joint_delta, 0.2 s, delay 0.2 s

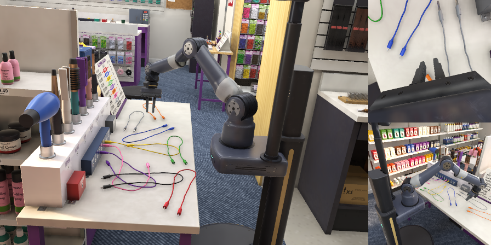R joints 44 59 54 14 81 -139, 488 -337 68, 0 35 -94, 100 2 0, 22. Torso joints 523. Base. Camera 350 1421 661, -3 -94 -35, -100 0 7

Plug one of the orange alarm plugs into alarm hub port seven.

R540595316440624334500 B500500500
